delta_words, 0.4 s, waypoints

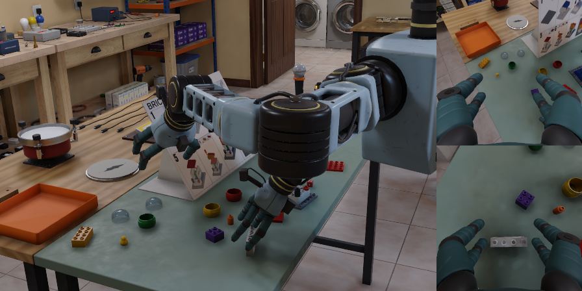R 42 620 1115, -55 83 10, 18 0 98, 79, tips 19 -47 131, 19 47 131, -19 48 131, -19 -47 131. L -131 409 1077, -34 72 61, 87 0 49, 85, tips 19 51 131, 19 -50 131, -19 -50 131, -19 50 131. Base. Camera 669, -1 35 94, 100 4 0

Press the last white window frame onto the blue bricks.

R down 1 close 24t500513500i500489500m500488500r500512500 L open 1t500500500i500500500m500500500r500499500
